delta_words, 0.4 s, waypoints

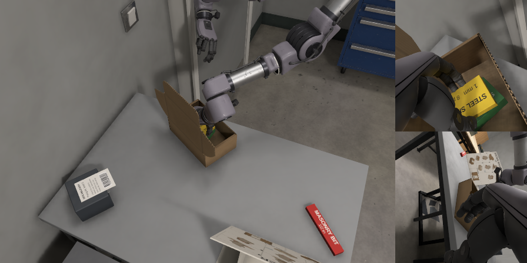R -21 896 1111, -35 87 -35, 45 -17 -88, 58, tips 15 11 124, 24 83 125, 5 83 125, -11 40 66, -27 38 60. L -35 954 771, 0 100 1, 73 0 -68, 49, tips 15 -15 124, 23 -79 125, 5 -79 125, -12 -42 56, -28 -40 51. Base. Camera 1012, -4 78 62, 100 5 0

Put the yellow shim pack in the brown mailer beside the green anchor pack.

R right 0 tipaway 0 open 1t500500500i500500500m500500500r500500500l500500500 L left 1 down 12 near 1 tipaway 0 open 2t500501500i500499500m500499500r500500501l500500500 B500500500
